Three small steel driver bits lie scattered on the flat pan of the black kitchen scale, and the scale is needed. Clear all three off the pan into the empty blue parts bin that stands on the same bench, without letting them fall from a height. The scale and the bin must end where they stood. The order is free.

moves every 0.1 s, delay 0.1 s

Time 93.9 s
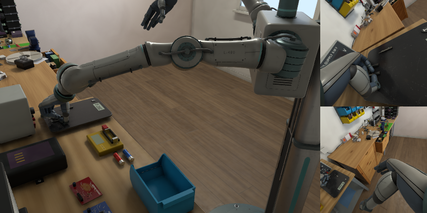C529 R491563536468572439437532571093t515490622i521603619m504605623r487605619l472601598e590530601 L411630454494600495585502447000t518464604i519443603m506463587r492469578l482468570e517567444

Lt500497500i501504499
Lt500501500i500501500
Lt500499498i500502498m500502497r500501497l501500498
L500501500m500502496r500501496l502501496
L500497500t501496499i501503499m500502496r500501496
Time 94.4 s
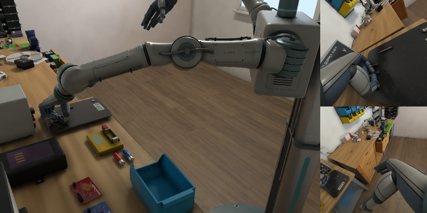C529 R491563536468572439437532571093t515490622i521603619m504605623r487605619l472601598e590530601 L411630454495600495585502447000t517462603i519445603m506464586r492469577l482468570e517567444

L500492500m500502496r500501496l502501496
L500488500i501503499m500502496r500501496l501501496
L500487500i500504498m500501496r500501496l501501496
L500486500t500496498m500501496r500501496l501500497
L500486500m500501496r500501496l501500498
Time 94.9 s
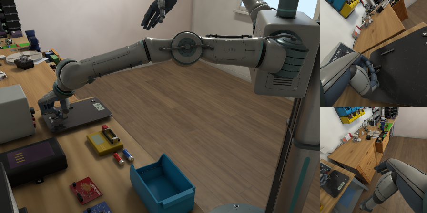C529 R491563536468572439437532571093t515490622i521603619m504605623r487605619l472601598e590530601 L411626454495600495585502447000t518461604i520446603m506467580r492471572l483470563e517563445

L499485501m500501496r500501496l500499498
L500487501
L500492500m500500497r500500497
hold
hold
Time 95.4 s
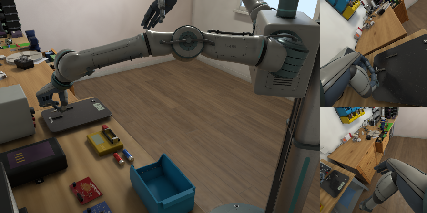C529 R491563536468572439437532571093t515490622i521603619m504605623r487605619l472601598e590530601 L411620454495600495585502447000t518461604i520446603m507468574r492472567l483469559e517560446

L500500500
hold
L501498499
L507492493500501502500
L514485487501502505500
L522480480501503509500
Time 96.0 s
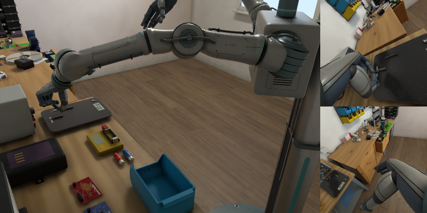C529 R491563536468572439437532571093t515490622i521603619m504605623r487605619l472601598e590530601 L412618453493600495585503447000t518461604i520446603m507468573r492472567l483469559e518555446

L529478475501504512500e524438474
L534479470501505514500e531442453
L538483467500506515500e538455433
L540488466497507515500e542473423
L541492465496507513500e546489423
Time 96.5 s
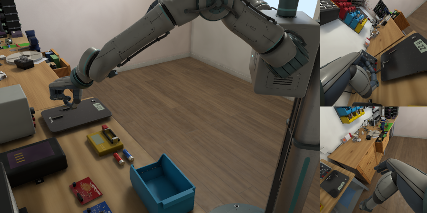C529 R491563536468572439437532571093t515490622i521603619m504605623r487605619l472601598e590530601 L426607439470595497577523441000t518461604i520446603m507468573r492472567l483469559e532526428

L541496466495507508500e542496442
L540500466494508502500e534493469
L540501464493507498500e528486488
L541502463493507497500e525482500
L542502461493507496500e519479511
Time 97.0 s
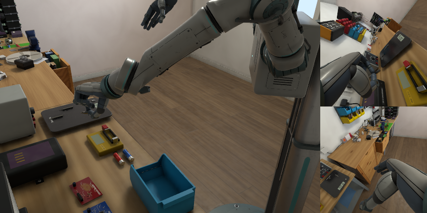C529 R491563536468572439437532571093t515490622i521603619m504605623r487605619l472601598e590530601 L447604420457590494565526429000t518461604i520446603m507468573r492472567l483469559e553520401

L541502460493506495500e512478521
L539501461493506493500e503480529
L539501461494506491500e494484534
L540502460496506487500e484490534
L540503461499506485500e476499529
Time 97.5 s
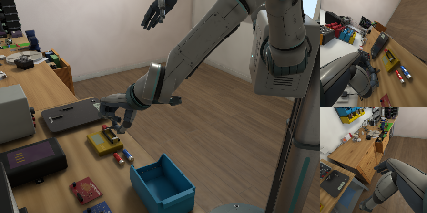C529 R491563536468572439437532571093t515490622i521603619m504605623r487605619l472601598e590530601 L469605401463592488557512419000t518461604i520446603m507468573r492472567l483469559e560511410

L539506461501506484500e472508520
L539509461502505484500e471515509
L535511465503504486500e473519501
L531513469504504489500e476521495
L524512476503503492500e484517492
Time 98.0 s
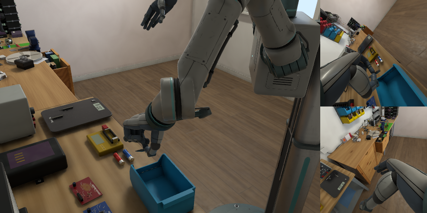C529 R491563536468572439437532571093t515490622i521603619m504605623r487605619l472601598e590530601 L490609382486599493550501413000t518461604i520446603m507468573r492472567l483469559e547514418

L517509484e493511491
L510505492500501498500
L504502497
L500500499500500499500
L499500500
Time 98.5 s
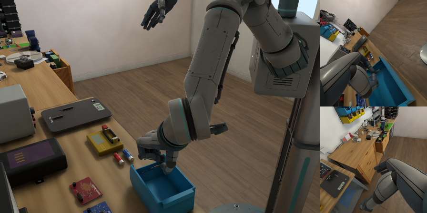C529 R491563536468572439437532571093t515490622i521603619m504605623r487605619l472601598e590530601 L498613375493600496547500412000t518461604i520446603m507468573r492472567l483469559e543520414

hold
L501505501
L503512503
L504519505
L505524505
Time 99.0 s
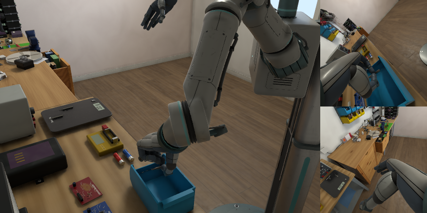C529 R491563536468572439437532571093t515490622i521603619m504605623r487605619l472601598e590530601 L498615375494600497547500412000t518461604i520446603m507468573r492472567l483469559e543521414

L504526504
L502526502
L501523501
L500520500
L500516500
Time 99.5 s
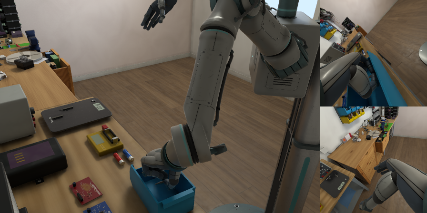C529 R491563536468572439437532571093t515490622i521603619m504605623r487605619l472601598e590530601 L500629377494600497547500412000t518461604i520446603m507468573r492472567l483469559e539526411

L500511500
L501506500
L500502500
L500501500
hold
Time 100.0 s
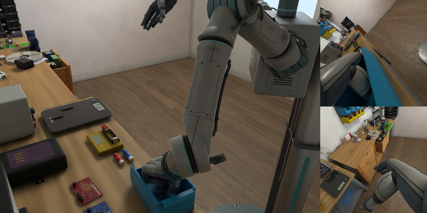C529 R491563536468572439437532571093t515490622i521603619m504605623r487605619l472601598e590530601 L500634377494600497547500412000t518461604i520446603m507468573r492472567l483469559e538528409

hold
Lt500498499i500501499
Lt500501500i500499500r501500500
Lt500503501i500498501r500501500
Lt500505500i499496501r499500500
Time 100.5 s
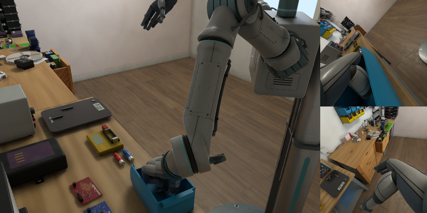C529 R491563536468572439437532571093t515490622i521603619m504605623r487605619l472601598e590530601 L500634377494600497547500412000t518461603i520446603m507468573r493471567l483469559e538528409

Lt500509500i498489502m500499503r499500503l500500502
Lt500510501i498488502m500498507r499498505
Lt500503500i498489502m500499506r500498506l500501506
Lt500499500i498492502m500499503r500498506l500500505
L500494500i499494502m500499503r500499503l499498505e504495500
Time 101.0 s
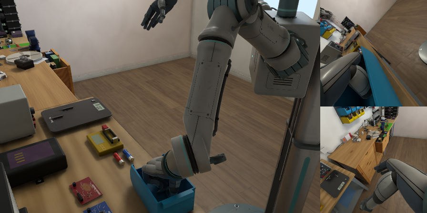C529 R491563536468572439437532571093t515490622i521603619m504605623r487605619l472601598e590530601 L500634377494600497547500412005t517471604i518436604m507466579r492470572l483469562e538528409

L499483500m500499503r499499503l499498506e506489504
L499470501i500502500m500499503e507484510
L499459502i501505499m500499503r500499502e509480515
L494453507499499501500m500499503e511477521
L487453514498498503500m500499503
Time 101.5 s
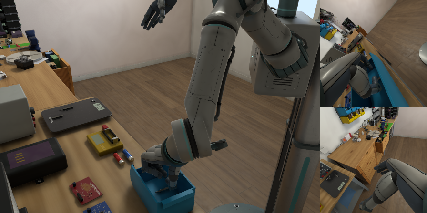C529 R491563536468572439437532571093t515490622i521603619m504605623r487605619l472601598e590530601 L500622377494600496547500412005t517469604i518433605m507465583r491469578l482468570e541522413

L479463524497498506500i500501500
L470474533496497509500m499499502
L466486537497497511500
L465494539498497513500m500500501
L465499539499497514500
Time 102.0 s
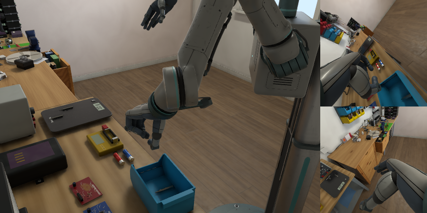C529 R491563536468572439437532571093t515490622i521603619m504605623r487605619l472601598e590530601 L487605391481598490551501414005t517469604i518435605m506464586r492468578l482468570e545512430

L465501538501496513500
L465500539503496511500e499500514
L464500540504496508500e496502513
L464500540505496506500
L463501540506496504500
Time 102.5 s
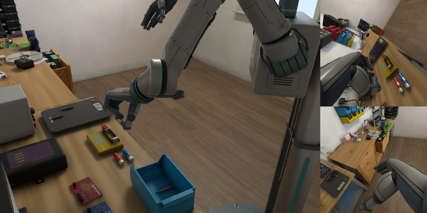C529 R491563536468573439437532571093t515490622i521603619m504605623r487605619l472601598e590530601 L467604412462592491555514418004t517469604i518435605m506464587r492468578l482468570e545511440

L464501540506497503500
L463500542506497503500
L463500541506496503500
L463500540506496502500
L464500540505496500500
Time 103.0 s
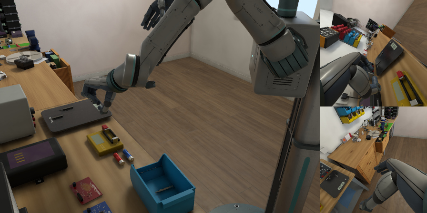C529 R491563536468573439437532571093t515490622i521603619m504605623r487605619l472601598e590530601 L448604435458591498560526424004t517469604i518435605m506464587r492468578l482468570e539517450

L464501539504496498500
L463504540503496496500
L463509541501495494500
L463514539500495493500
L464517537499496492500
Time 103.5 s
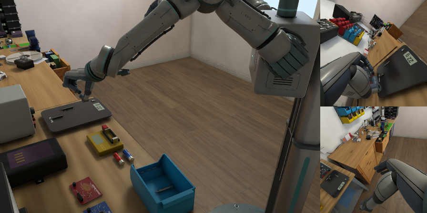C529 R491563536468573439437532571093t515490622i521603619m504605623r487605619l472601598e590530601 L428606457464593500568527431004t517469604i518435605m506464587r492468578l482468570e532529460

L468520533498497493500
L472521529497497495500
L479518523498497496500
L485513516
L492507506499499500500
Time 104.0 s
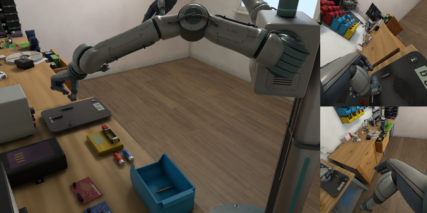C529 R491563536468573439437532571093t515490622i521603619m504605623r487605619l472601598e590530601 L413617474476597496574516435004t517469604i518435605m506464587r492468578l482468570e523551465

L497502501
L499500500
hold
hold
L500504499499500498500
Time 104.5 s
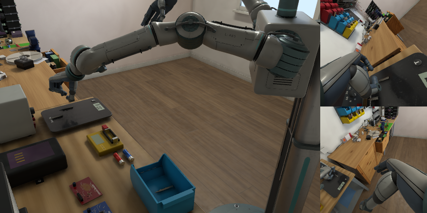C529 R491563536468572439437532571093t515490622i521603619m504605623r487605619l472601598e590530601 L411618476476597495575515436004t517469604i518435605m506464587r492468578l482468570e522555464

L501511498499500496500
L501516498499500494500
L500517498498500493500
L500517499498500493500
L501516499499500496500
